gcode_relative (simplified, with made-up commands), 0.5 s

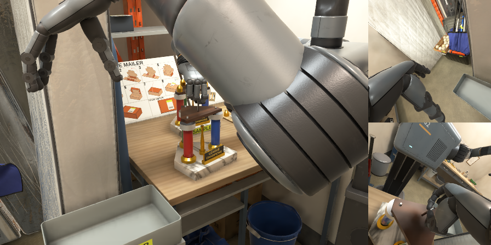R 420 -21 211, -6 8 -100, -83 55 9, 0, tips 17 36 108, 24 52 109, 6 45 64, -14 43 57. L 291 441 408, 0 -1 -100, -64 -77 1, 96, tips 17 13 122, 29 -106 123, 6 -107 125, -18 -107 121. Base. Camera -139 667 509, 62 -69 -38, -75 -66 -3

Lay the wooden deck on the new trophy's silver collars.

T1 G91 G1 X-0.4 Y-0.6 Z-5.0
T1 M100 (thumb) -1.7 -10.5 3.5
T1 M100 (index) 0.0 10.4 5.2
